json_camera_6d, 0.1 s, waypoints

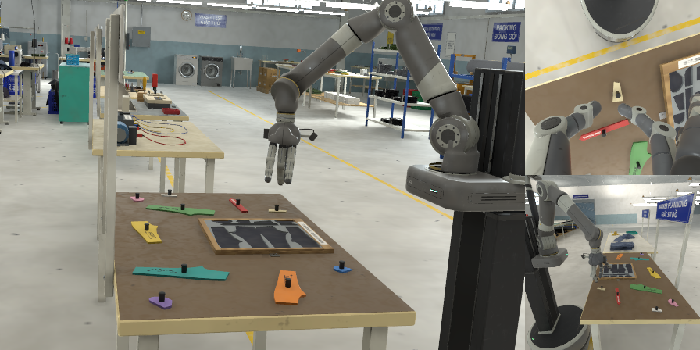R 60 10 2224, -6 99 13, -12 12 -99, 27, tips 0 -31 175, 30 124 158, 0 19 175, -30 124 158. Base. Camera 524, 6 -98 -19
{"arm": {"position": [0.060, 0.010, 2.224], "rotation": [0.991, 0.078, -0.107, -0.116, 0.118, -0.986], "gripper": 0.027, "thumb": [0.000, -0.031, 0.175], "index": [0.030, 0.124, 0.158], "middle": [0.000, 0.019, 0.175], "ring": [-0.030, 0.124, 0.158]}, "base": [0.000, 0.000, 0.000]}

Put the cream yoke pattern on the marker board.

{"arm": {"position": [0.053, 0.035, 2.216], "rotation": [0.995, 0.072, -0.070, -0.078, 0.126, -0.989], "gripper": 0.035, "thumb": [0.000, -0.032, 0.176], "index": [0.030, 0.124, 0.157], "middle": [0.000, 0.029, 0.178], "ring": [-0.030, 0.124, 0.157]}, "base": [0.000, 0.000, -0.001]}
